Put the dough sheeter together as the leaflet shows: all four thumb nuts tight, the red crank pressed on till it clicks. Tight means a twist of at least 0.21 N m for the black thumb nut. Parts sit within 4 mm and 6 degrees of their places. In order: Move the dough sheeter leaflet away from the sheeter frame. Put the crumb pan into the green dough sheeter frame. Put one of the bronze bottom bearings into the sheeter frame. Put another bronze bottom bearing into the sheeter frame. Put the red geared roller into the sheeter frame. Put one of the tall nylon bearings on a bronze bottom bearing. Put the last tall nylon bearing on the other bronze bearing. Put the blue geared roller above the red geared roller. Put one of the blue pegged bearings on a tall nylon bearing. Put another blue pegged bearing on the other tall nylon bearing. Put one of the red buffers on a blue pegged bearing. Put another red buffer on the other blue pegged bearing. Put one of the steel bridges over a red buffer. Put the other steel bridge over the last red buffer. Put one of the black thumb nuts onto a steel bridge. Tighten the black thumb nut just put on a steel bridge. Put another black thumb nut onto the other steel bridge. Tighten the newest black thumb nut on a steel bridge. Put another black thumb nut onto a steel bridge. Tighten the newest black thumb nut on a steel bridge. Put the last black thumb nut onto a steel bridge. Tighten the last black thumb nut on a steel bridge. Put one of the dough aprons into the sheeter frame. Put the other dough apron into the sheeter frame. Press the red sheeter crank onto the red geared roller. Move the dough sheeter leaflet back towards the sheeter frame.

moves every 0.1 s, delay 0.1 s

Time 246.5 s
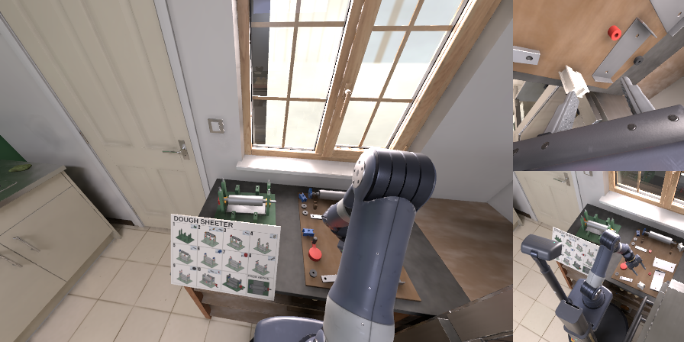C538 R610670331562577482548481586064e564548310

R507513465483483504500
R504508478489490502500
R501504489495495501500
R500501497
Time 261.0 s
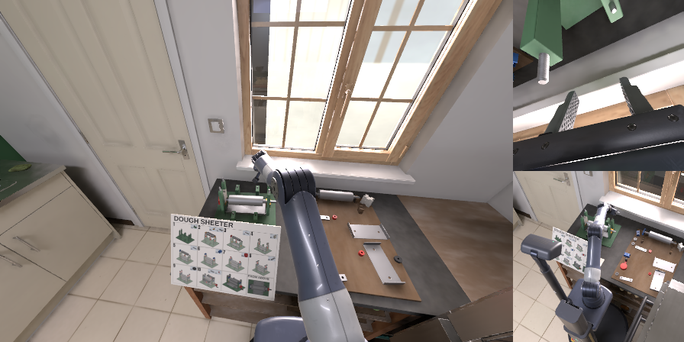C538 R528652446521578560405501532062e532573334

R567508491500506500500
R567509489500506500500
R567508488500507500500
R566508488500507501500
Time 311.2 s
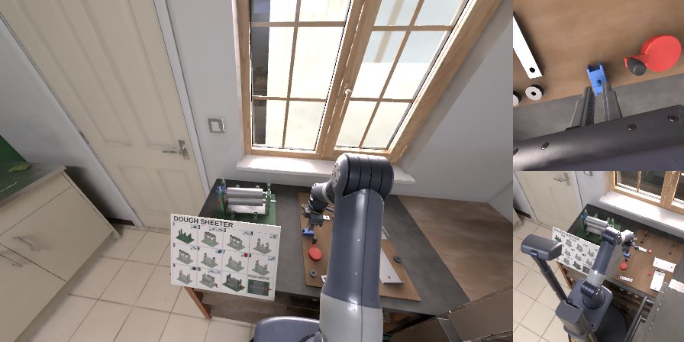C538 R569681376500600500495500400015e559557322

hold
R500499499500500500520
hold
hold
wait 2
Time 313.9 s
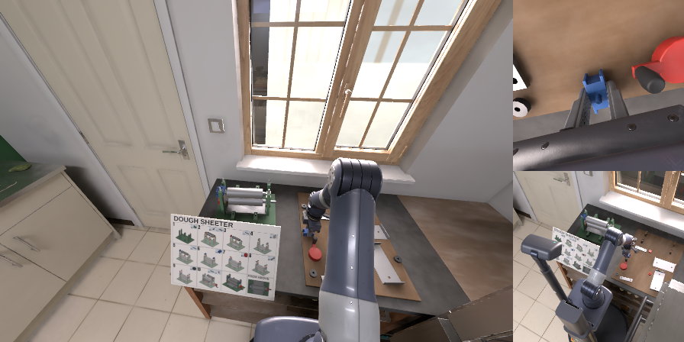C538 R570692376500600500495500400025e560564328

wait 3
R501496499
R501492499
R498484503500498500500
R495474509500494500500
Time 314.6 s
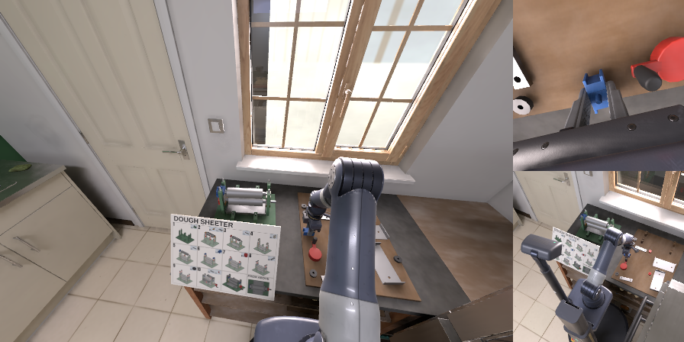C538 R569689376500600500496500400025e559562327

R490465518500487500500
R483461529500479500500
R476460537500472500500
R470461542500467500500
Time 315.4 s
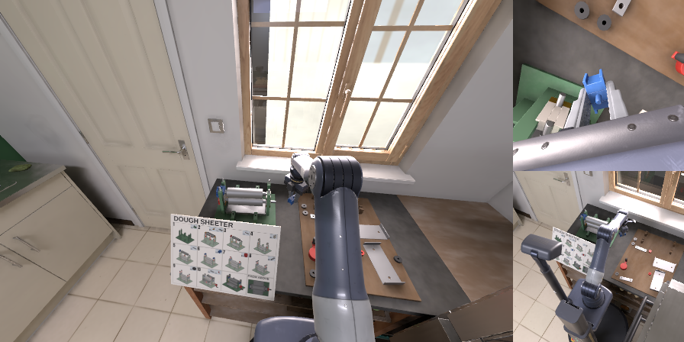C538 R546656406500600500572500431025e546563328

R454461524501463500500
R454464520500463501500
R460474514500468501500
R468489508500475500500
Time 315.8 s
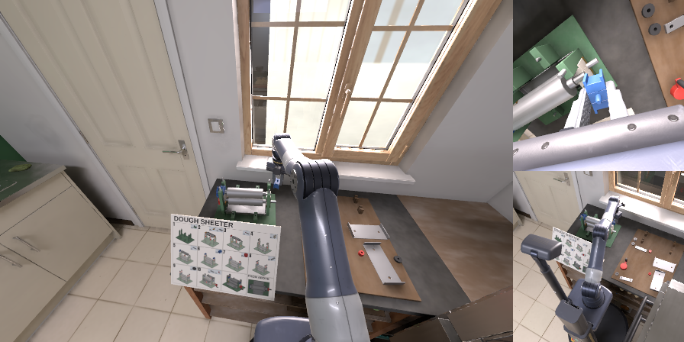C538 R526641415500600500597500478025e537568332

R479504504500483500500
R491517501500492500500
R498519499
R501514499
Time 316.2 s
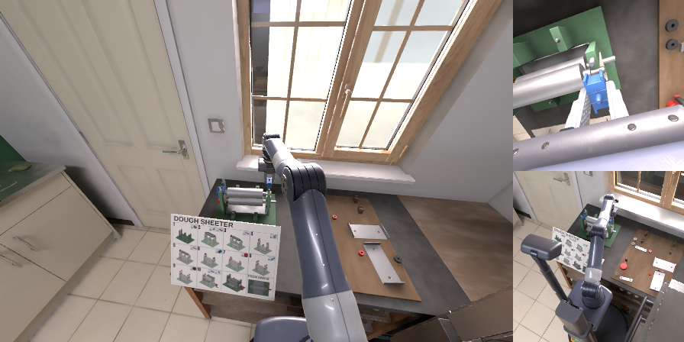C538 R520646416501600500600499494025e533572334

R501506499501500501500
R501502499
hold
hold
hold
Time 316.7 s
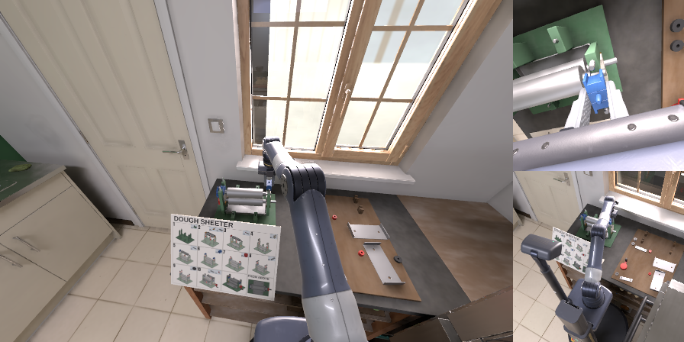C538 R520648416500600500600500494025e533572334

hold
hold
R502499499
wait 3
R501499498
R501501498500499499500
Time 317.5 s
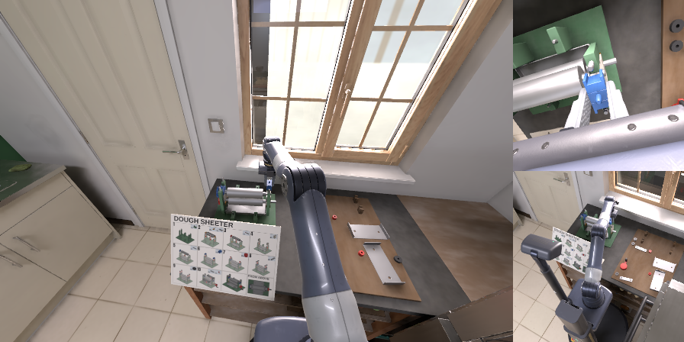C538 R521648416500600500600500494025e534572334

R501502498
R501503498
R501503499
R501504499
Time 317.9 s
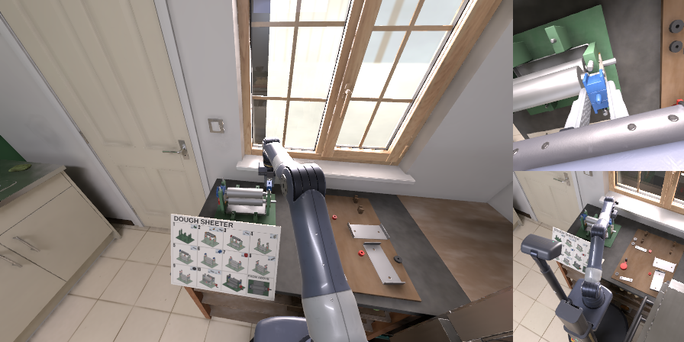C538 R521649416501600500600499495025e533572334

R501504499
R501504498
hold
R501500499
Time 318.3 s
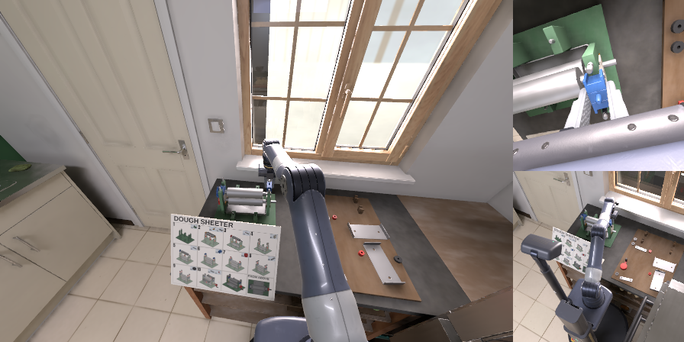C538 R521651416501600500600499494025e533573334

hold
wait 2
R501500499
R501504499
R501508499
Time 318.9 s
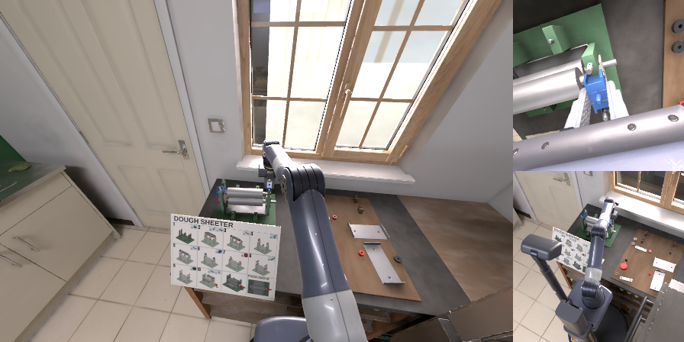C538 R521652416501600500600499494025e533573335

R501514499
R501518499
R501516499
R501511499
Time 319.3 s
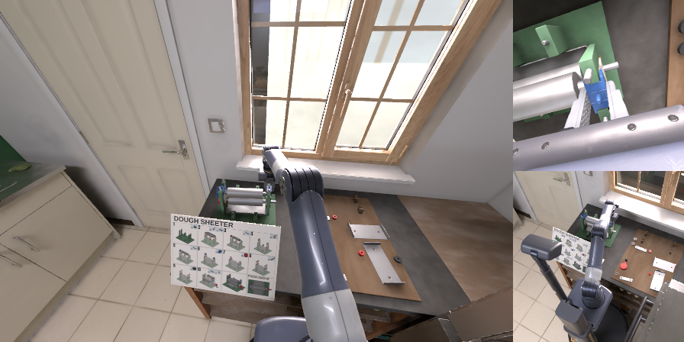C538 R521659416501600500600499494025e533576336

R501506499
R501502499
hold
hold
R501499499501500500510
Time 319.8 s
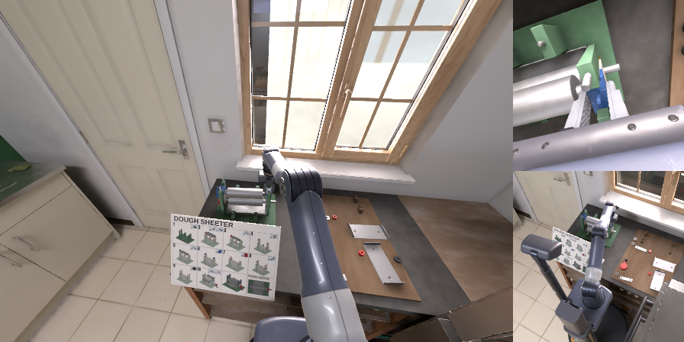C538 R521661416501600500600499494025e533576336

R501499499501500500507
R501499499500500500500
hold
hold
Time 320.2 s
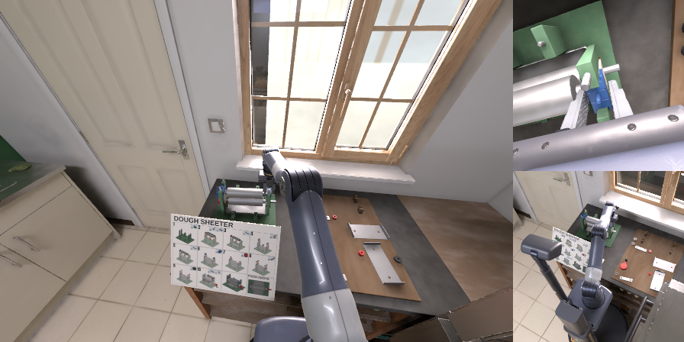C538 R521661416501600501600499494032e533576336

hold
R500497499
R500493499
R501485499
R503476499
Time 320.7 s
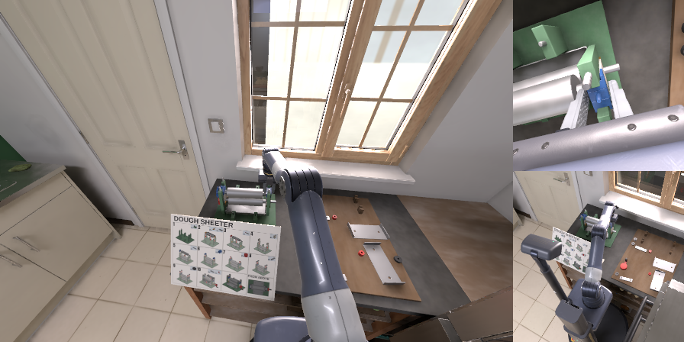C538 R521659416501600501600499494032e533575336

R509473500501502499500
R519476501502505499500
R532488503503509498500
R545502504504512497500
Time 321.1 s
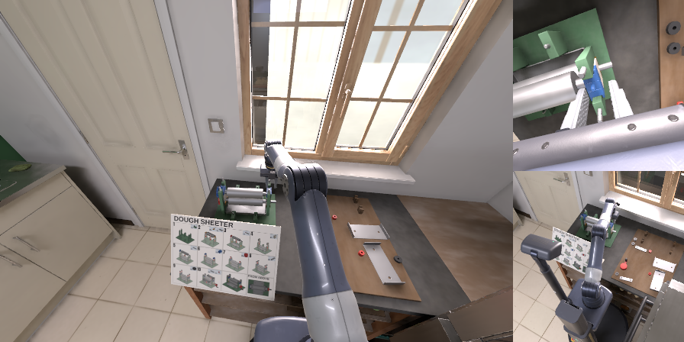C538 R527649417502600503599498489032e537571333

R553514503505513497500
R558519501506514497500
R559521498506514497500
R559521495506514497500
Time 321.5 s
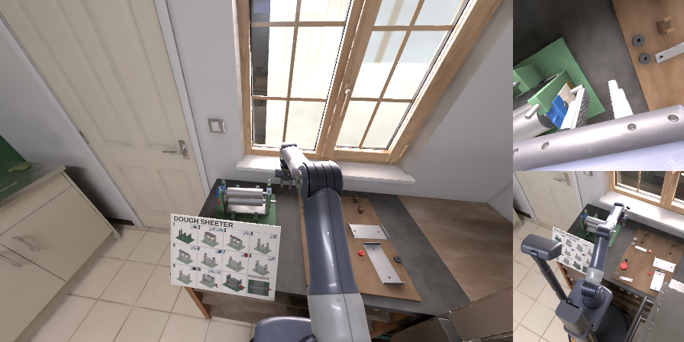C538 R550656418508599509595495469032e547569333

R558521493506514497500
R558521490506514497500
R557521487506513497500
R556522484506513497500
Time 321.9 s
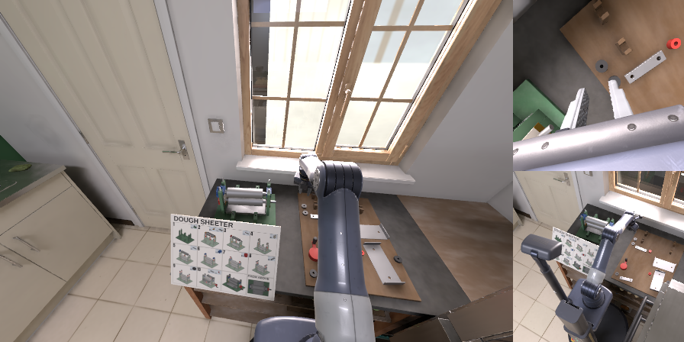C538 R575666415514598515586495449032e557569332

R555522481506513497500
R553522478506513497500
R550521477506512498500
R544520477505511498500
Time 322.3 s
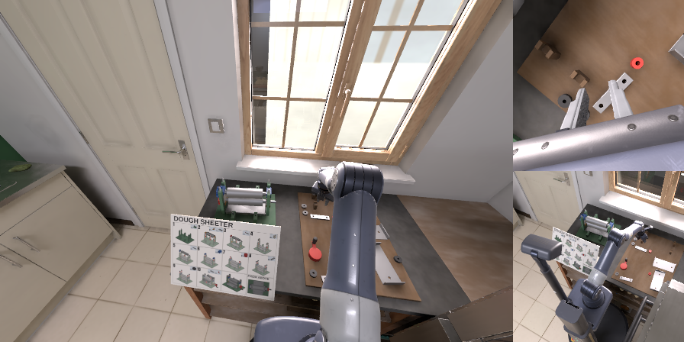C538 R598676407521596520575498433032e568569330

R534516481504509498500
R522510486503506499500
R511504492502503499500
R505501496
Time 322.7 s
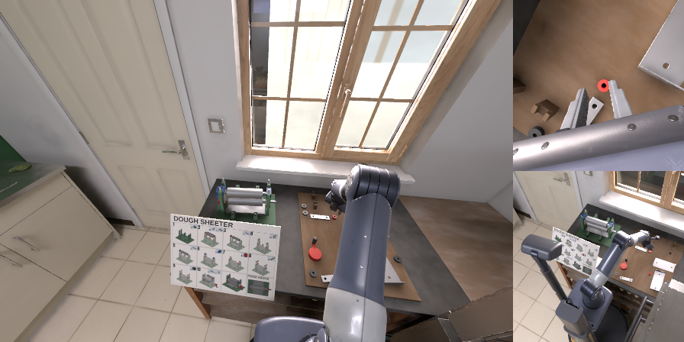C538 R611682400525594523566500425032e574570328

hold
hold
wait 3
R499499499
hold
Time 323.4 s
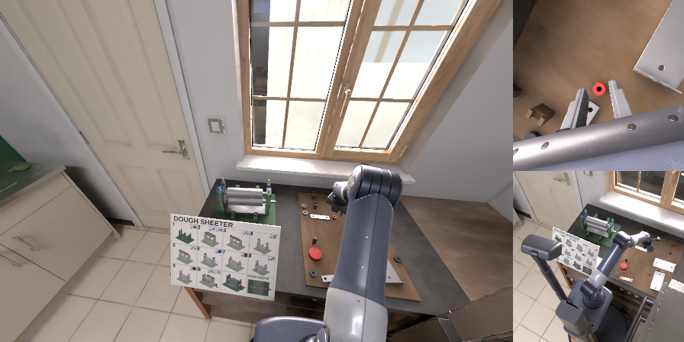C538 R612682400526594523566500425032e574570328

R499499499
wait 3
R500500499
R500503500
R499506500
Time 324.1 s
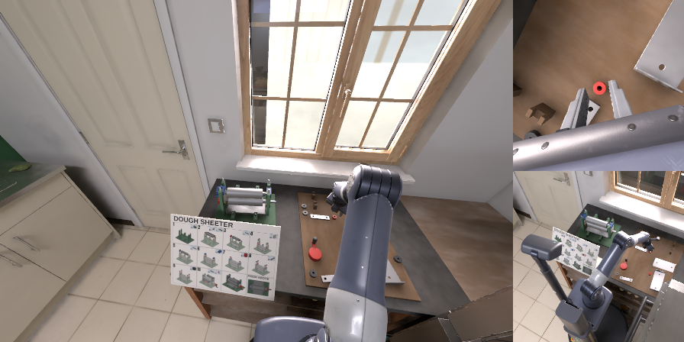C538 R612683400526594523566500425032e574571329

R499512500
R499516500
R500517500
R500516499
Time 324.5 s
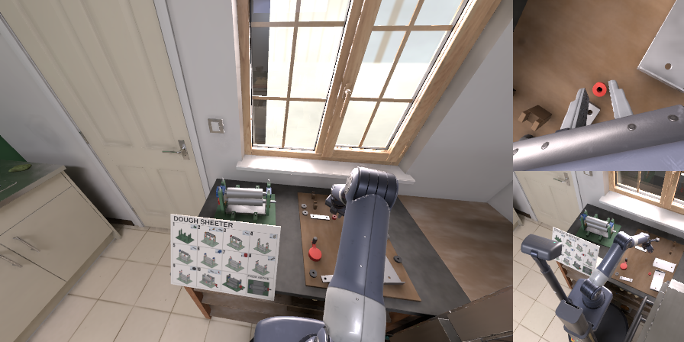C538 R612689400526594523566500425032e574575331

R500511499
R500507499
hold
R500500499
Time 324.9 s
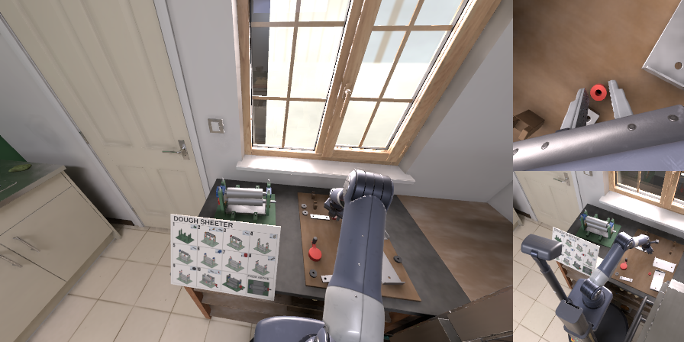C538 R612693400526594523566500425032e575577332

hold
hold
R500499499500500500478
hold
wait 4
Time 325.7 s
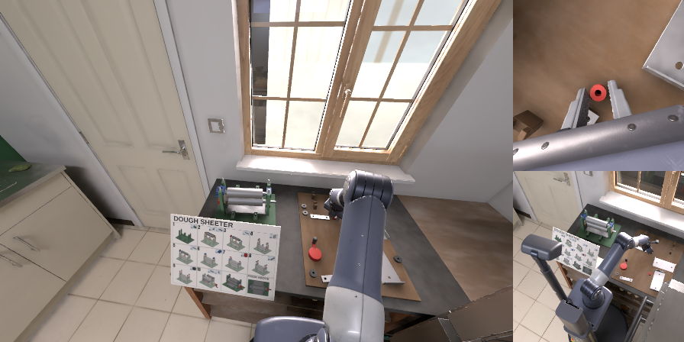C538 R612693400526594523566500425021e575577332

hold
hold
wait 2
R500497499
R500492499
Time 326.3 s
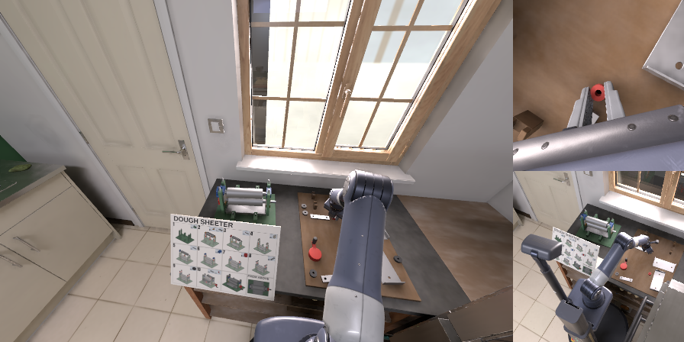C538 R612693400526594523566500425020e575577332

R498483500
R496472503500499500500
R489465508500497500500
R479462516500495500500
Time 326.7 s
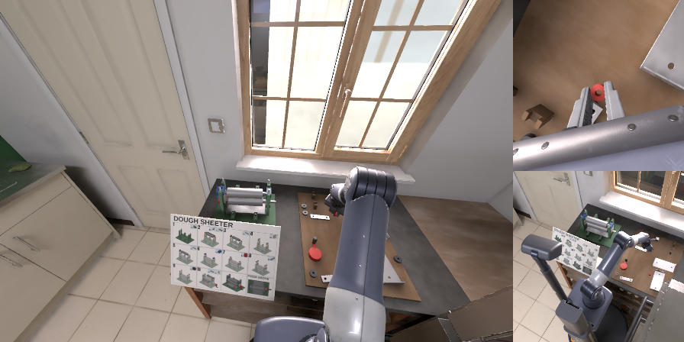C538 R609682402526594524568500426020e572571329

R467466524500492500500
R456470531500490499500
R450475532499489499500
R446477531500488500500
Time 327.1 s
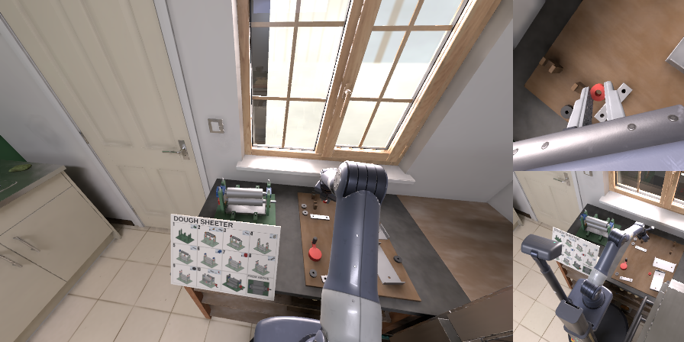C538 R591669415523594526577499436020e562568330

R444478528500488500500
R443478525500488500500
R441480523501488500500
R441481519501489500500
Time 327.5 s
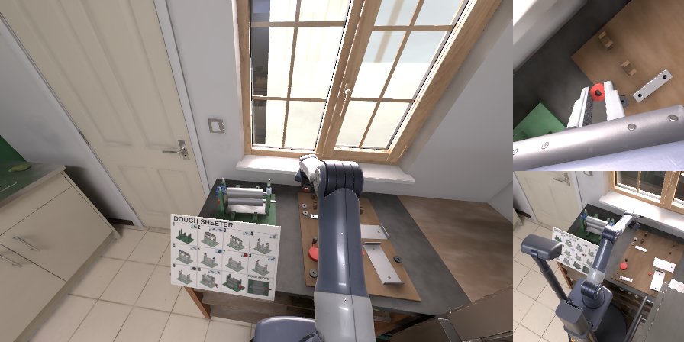C538 R566660426518593530587498451020e551568332

R439481516500488500500
R438482514500488500500
R437483510500488500500
R436484507500488501500
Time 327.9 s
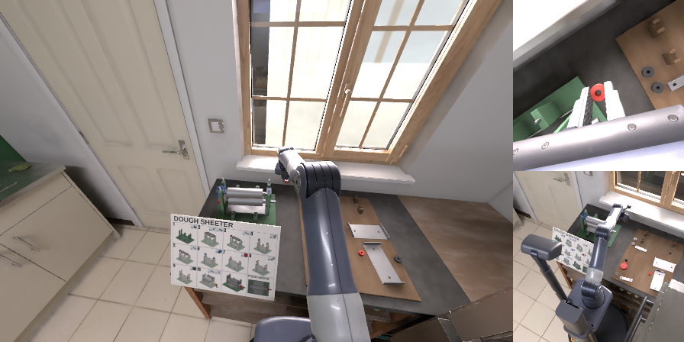C538 R539652433513593533595498468020e539570333

R435485504500488501500
R436487501500488501500
R436488497501488501500
R435489493501488501500
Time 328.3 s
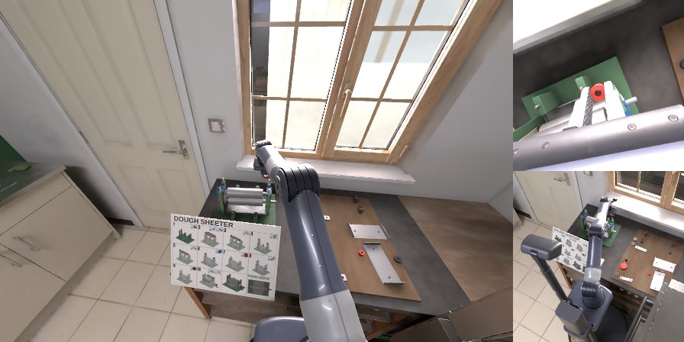C538 R510647433506593535599499486020e527573333

R435490490500488500500
R436492487500488500500
R436493484500488501500
R438494481500488501500
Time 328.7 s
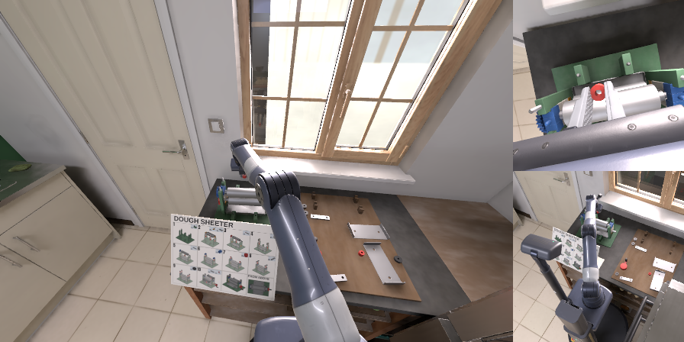C538 R482643428500593536600499504020e515575330

R443499480500488501500
R453505482500490501500
R467510486500493501500
R481515491500496501500
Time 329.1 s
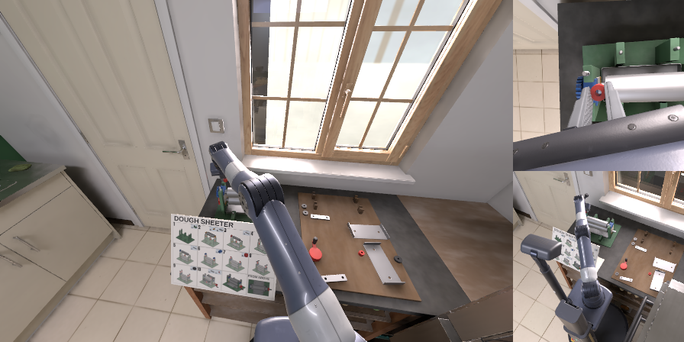C538 R460645421494594535598499518020e506578328

R493515495
R498511498
R500505499500500500500
R501502499
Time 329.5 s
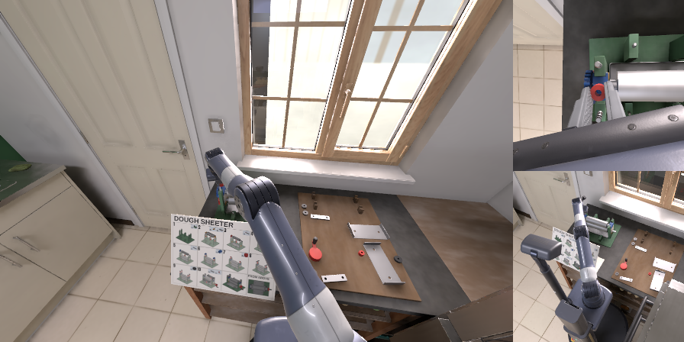C538 R458651420493594535598500520020e504580328

hold
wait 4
R502498499
hold
R502499499
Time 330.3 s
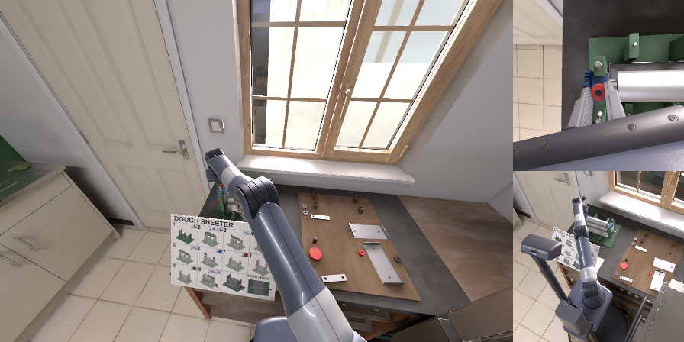C538 R458651420493594535598500520020e505580328

hold
hold
hold
R500499498
R500500498500499500500
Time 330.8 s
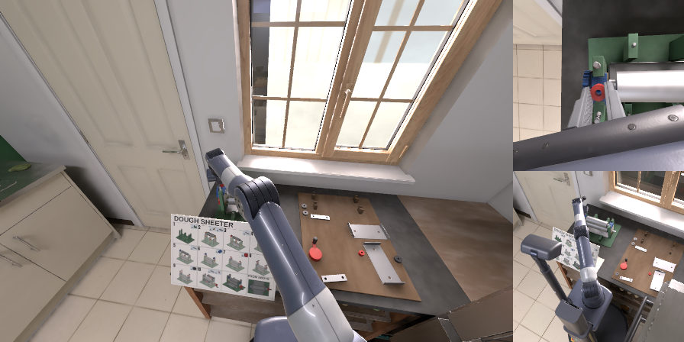C538 R458651420493594535598500520020e505580328

R500502499
R500504499
R501504499
R501504498
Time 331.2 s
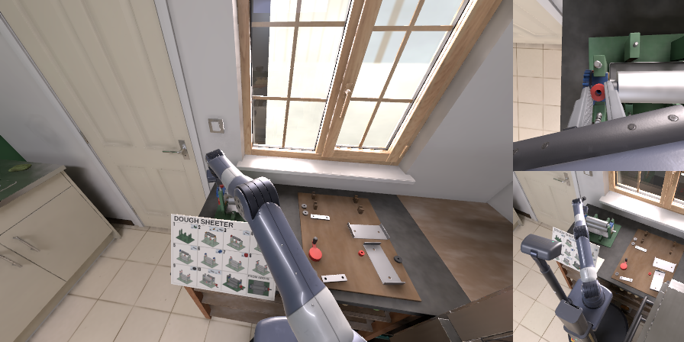C538 R458653420493594534598500521020e504581328

R501505499
R501505499
R501504499
R501503499
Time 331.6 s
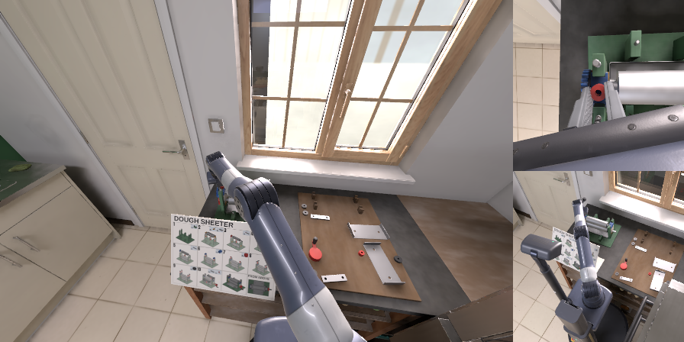C538 R458655420493594534598500521020e504581329

R501502499
hold
hold
R501501499500500500510
hold
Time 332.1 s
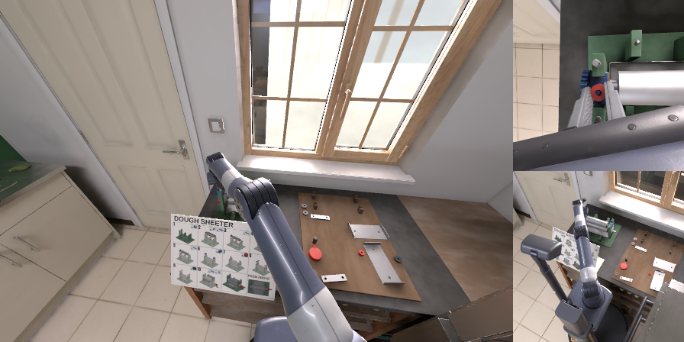C538 R458656420493594534598500521025e504582329

R501499499
hold
hold
hold
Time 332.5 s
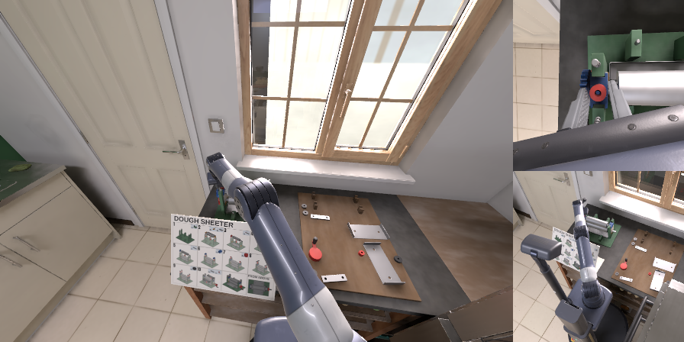C538 R458656420493594534598500521030e504582329

R501496499
R501492499
R501483499
R501471499
R504461500500501500500
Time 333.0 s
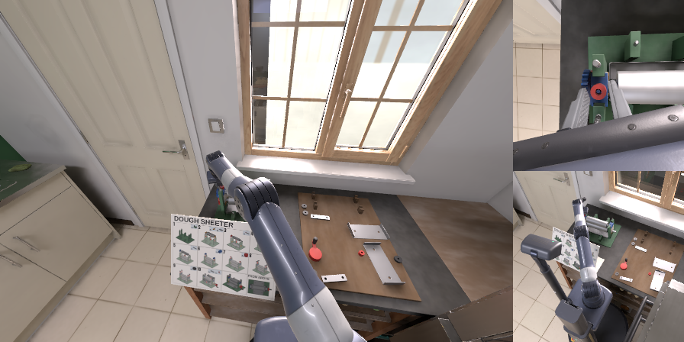C538 R458651420493594535598500521030e505579328

R511456502499501500500
R525462505498502499500
R540475508498504499500
R553487511498505499500
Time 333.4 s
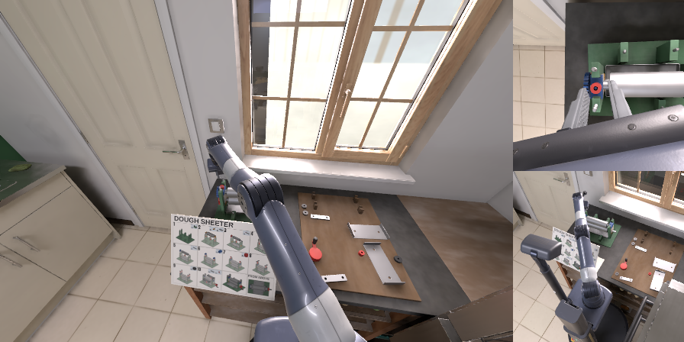C538 R466635422495594533598499518030e510575328

R561497511498506499500
R565502509497507499500
R567505505497507498500
R566506502497507498500
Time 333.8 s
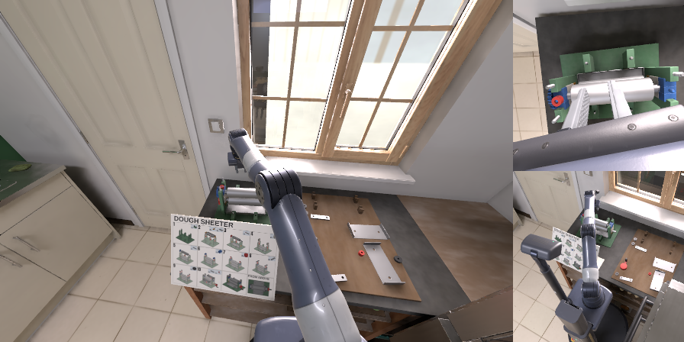C538 R492634427499596530600498509030e522570330

R567507499497507499500
R567508495497507500500
R567510492496507499500
R565510489496507499500
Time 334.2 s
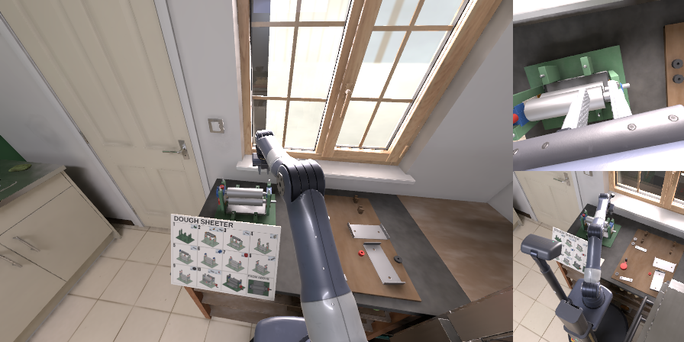C538 R521638426503597525600497498030e535565330

R564512486497507500500
R564513482497507500500
R563515479497507500500
R560515477497508500500
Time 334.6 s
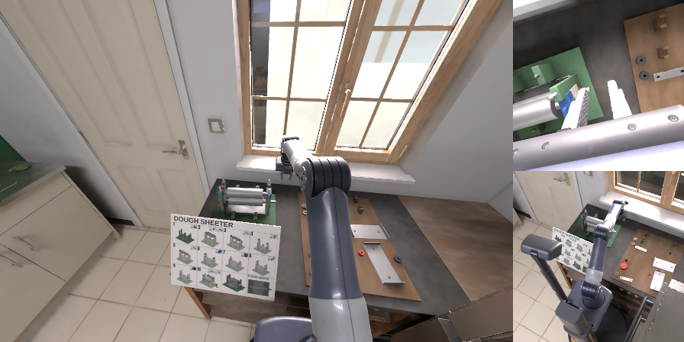C538 R549644420505598519599497488030e547562327

R560516473497508500500
R558518470496507500500
R555518468496507501500
R553520465497508501500
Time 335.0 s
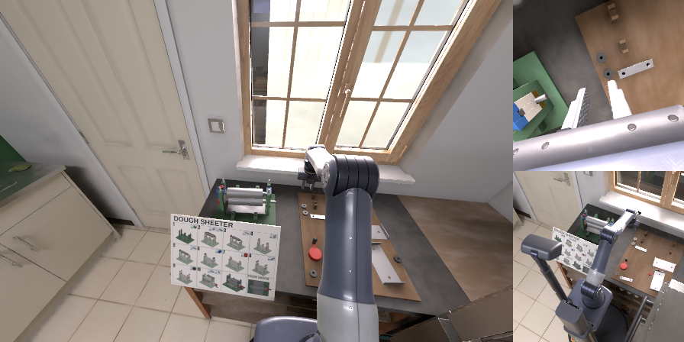C538 R574652408507599513597497477030e559559324

R550521462497508501500
R547521459497508501500
R546522457497508501500
R544523454497508502500
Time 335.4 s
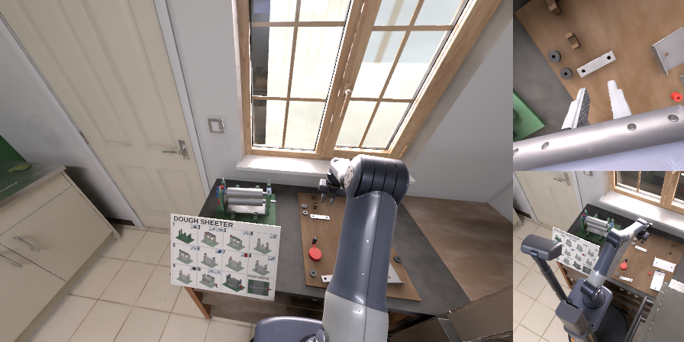C538 R596661392506599509594498466030e570558319

R540524453497508502500
R536525451497508502500
R533526449497508502500
R529524450498508502500
